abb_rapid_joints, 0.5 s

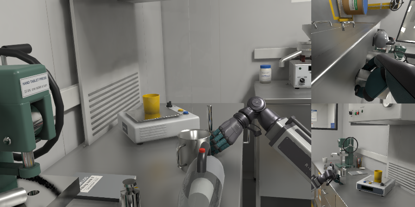R joints 77 126 13 58 -95 -118, 321 -424 866, 55 -58 -60, 72 69 -1, 41, tips 16 20 121, 21 75 123, 4 79 123, -12 77 120, -28 79 107. Torso joints 212. Camera 1062 494 1315, -48 -85 -22, -86 50 -6
MoveAbsJ [77.3,125.6,12.9,57.6,-95.1,-117.6], vmax, fine, tool0;
g_MoveTo 41.3;
Set_thumb [15.5,20.5,121.3];
Set_index [20.9,74.5,122.9];
Set_middle [4.2,79.0,122.5];
Set_ring [-12.4,77.1,119.7];
Set_little [-27.9,79.4,106.9];
Set_torso [212.4];

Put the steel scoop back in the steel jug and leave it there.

g_MoveTo 45.9;
Set_thumb [14.9,17.8,122.2];
Set_index [21.0,76.8,122.7];
Set_middle [4.2,77.0,123.4];
Set_ring [-12.5,77.0,118.7];
Set_little [-26.9,79.2,107.0];
